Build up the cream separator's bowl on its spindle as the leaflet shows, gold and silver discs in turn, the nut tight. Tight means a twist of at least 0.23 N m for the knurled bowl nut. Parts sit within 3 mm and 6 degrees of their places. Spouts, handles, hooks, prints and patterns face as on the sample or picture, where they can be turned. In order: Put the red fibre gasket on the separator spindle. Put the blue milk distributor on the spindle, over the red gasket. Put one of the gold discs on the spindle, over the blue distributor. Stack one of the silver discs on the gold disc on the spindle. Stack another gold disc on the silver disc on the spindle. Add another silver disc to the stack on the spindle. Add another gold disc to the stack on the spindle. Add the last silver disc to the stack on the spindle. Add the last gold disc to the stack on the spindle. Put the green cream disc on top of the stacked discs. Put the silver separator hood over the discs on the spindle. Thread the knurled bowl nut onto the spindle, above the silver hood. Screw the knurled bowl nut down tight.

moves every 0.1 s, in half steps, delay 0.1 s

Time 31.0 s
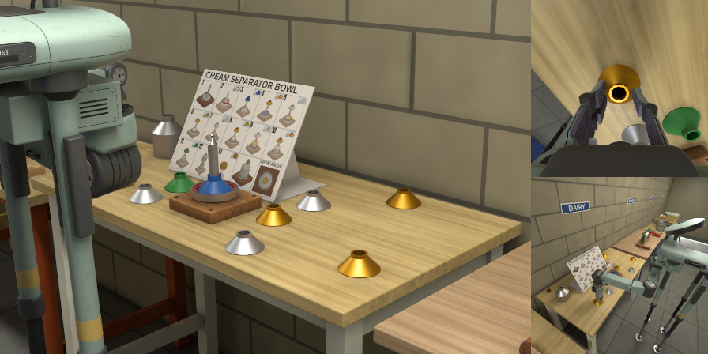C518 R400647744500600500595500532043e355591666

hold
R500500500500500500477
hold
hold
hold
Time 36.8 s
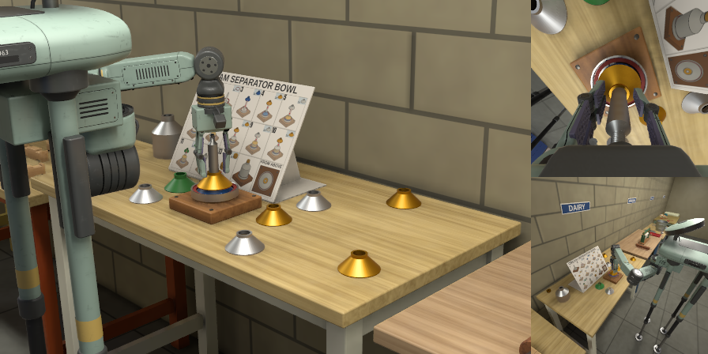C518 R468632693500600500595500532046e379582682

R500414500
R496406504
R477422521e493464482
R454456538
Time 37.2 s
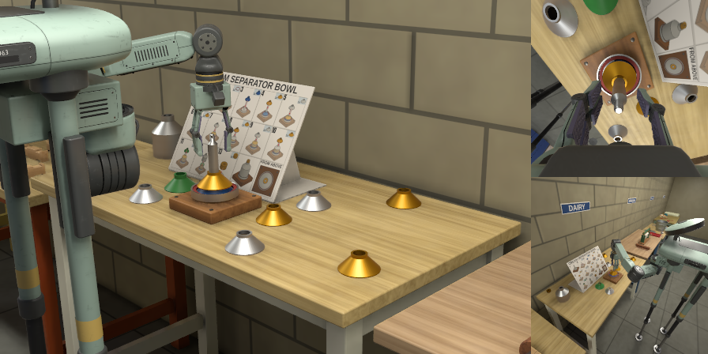C518 R467617694500600500595500532058e380575681

R434500551
R422536551e440508464
R418556547e436510459
R416560540e438524461
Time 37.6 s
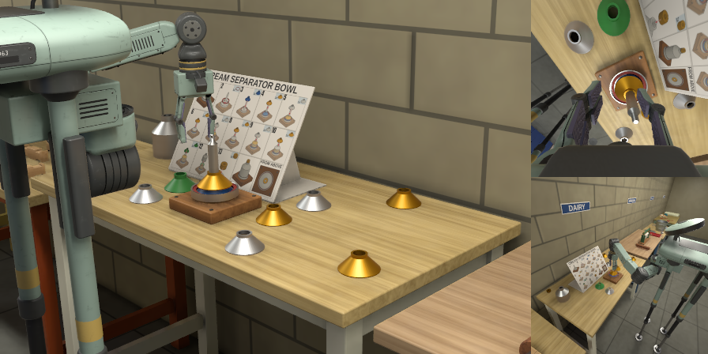C518 R455615703500600500595500532058e372575676

R417562533
R417564531
R415564528
R419562523
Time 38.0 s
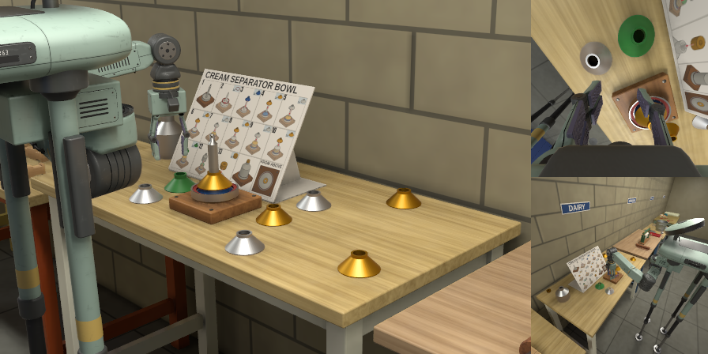C518 R438627710500600500595500532058e360582668

R431552519
R450538512
R472520507
R490508502
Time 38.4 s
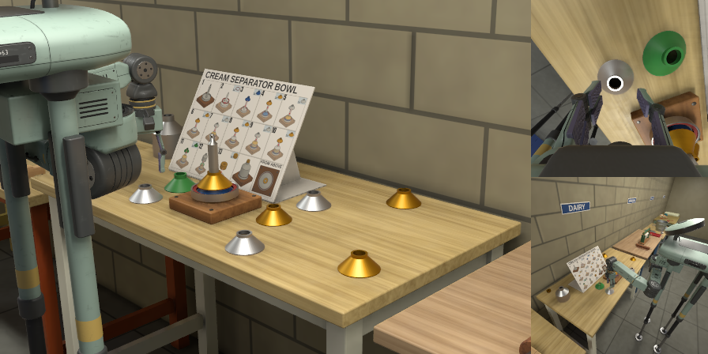C518 R424638714500600500595500532058e352590661

hold
hold
R500512498500500500490
R502524498500500500485
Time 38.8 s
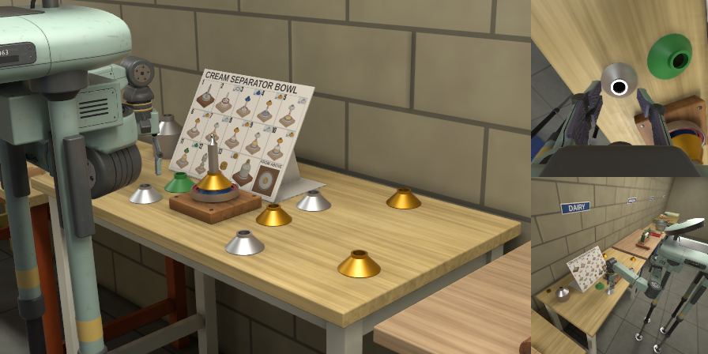C518 R422639715500600500595500532058e351591660

R500530500
R500528500
R500522500
R500514500
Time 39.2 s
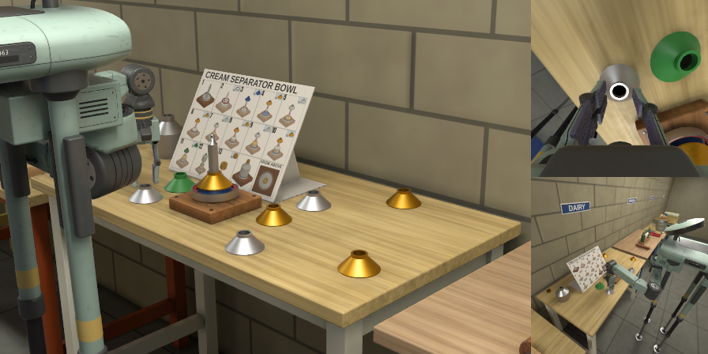C518 R422645714500600500595500532043e351593660

hold
hold
R500500500500500500477
hold
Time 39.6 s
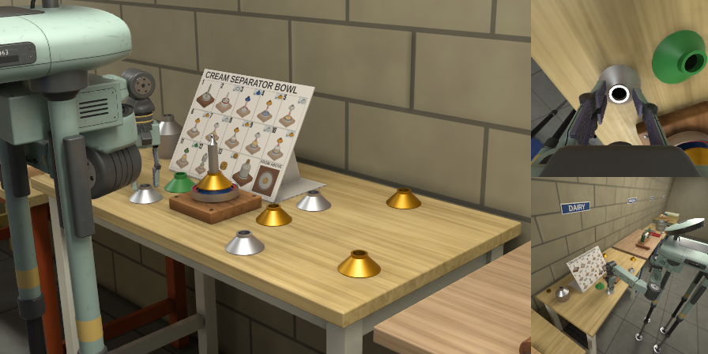C518 R422647714500600500595500532043e350594660

hold
hold
hold
hold
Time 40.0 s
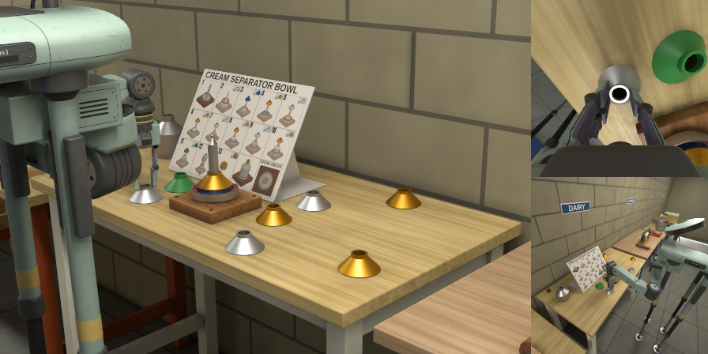C518 R422647714500600500595500532032e350594660

hold
hold
hold
hold
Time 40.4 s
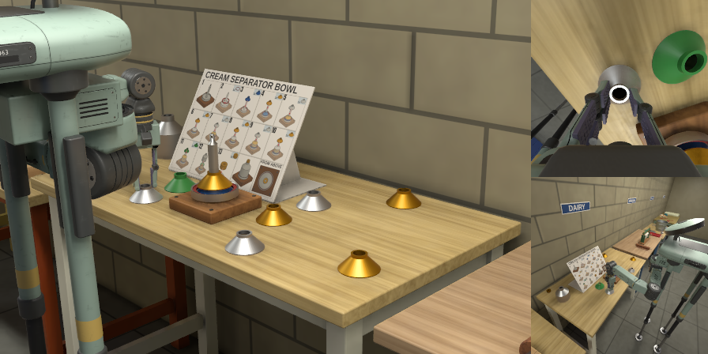C518 R422647714500600500595500532031e350594660

R508476496
R516450493
R525428487
R535416485
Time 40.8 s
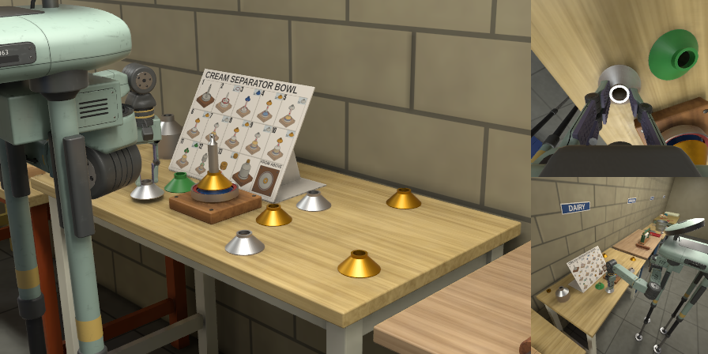C518 R424642714500600500595500532031e351592661

R545410480
R549410478
R551416476
R555416474
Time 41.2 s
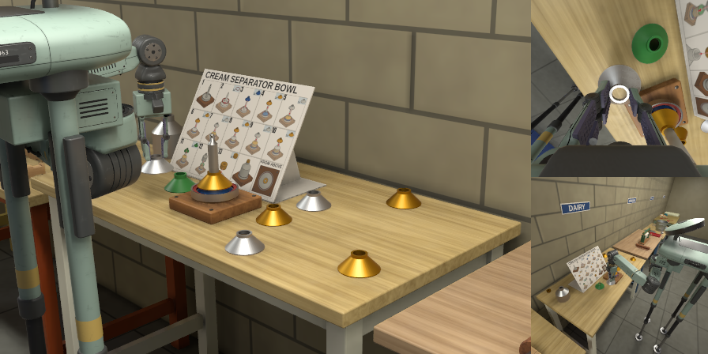C518 R432624710500600500595500532031e356582664

R559422474
R563424471
R567432469
R575438465
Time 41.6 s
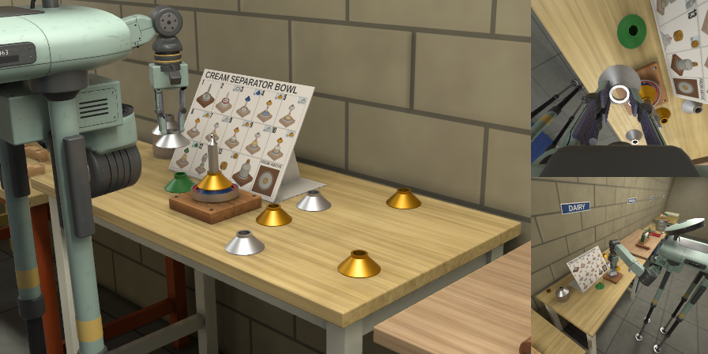C518 R444607704500600500595500532031e365571669

R581456463e564480537
R583474463e564504547
R571494469e556508540
R553506476e539502522
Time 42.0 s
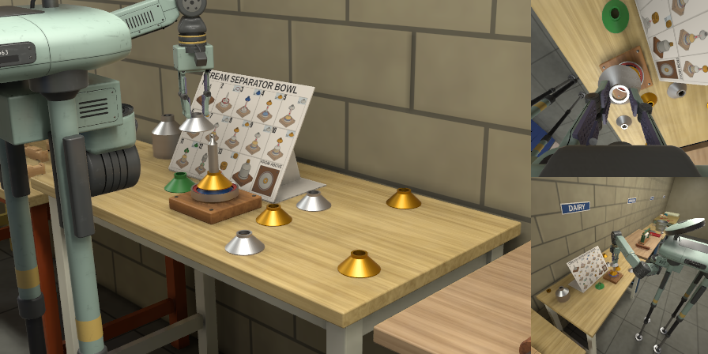C518 R461597697499600500595500532031e378566676

R527508487
hold
hold
hold
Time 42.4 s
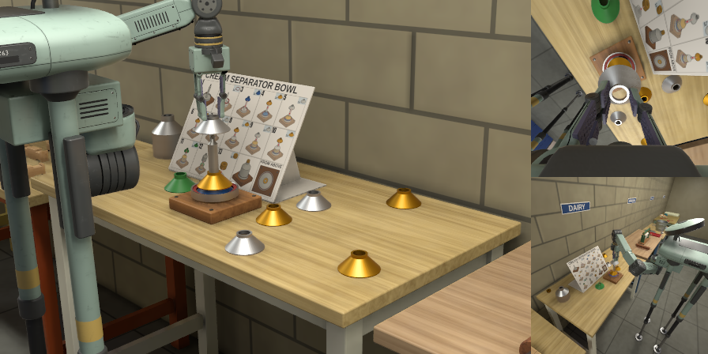C518 R468598693500600500595500532031e384566679

hold
hold
R500528500
R500556500
R498568500
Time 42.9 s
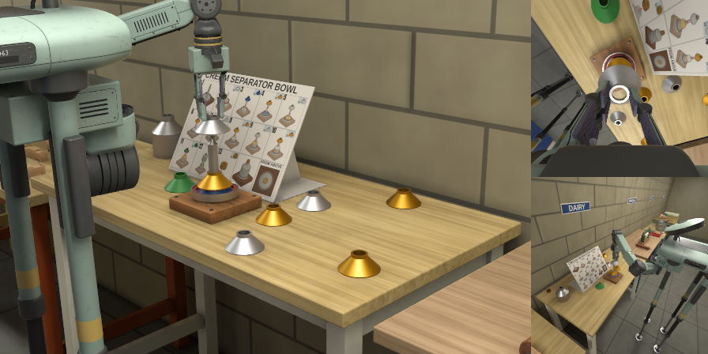C518 R468600693500600500595500532031e383567679

R500560500
R500548500
R500540500
R498546500
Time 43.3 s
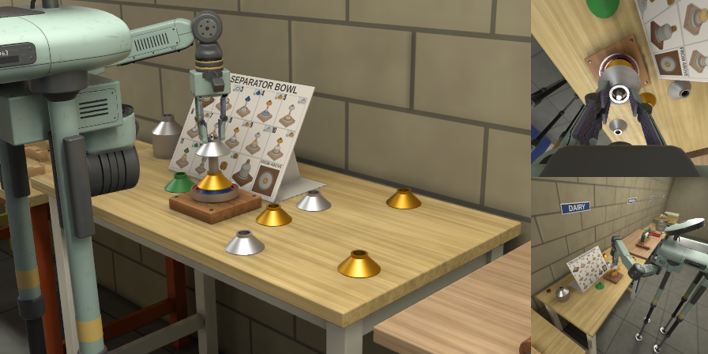C518 R468613693500600500595500532031e381573681

R500560500
R500564500
R500560500
R500540500
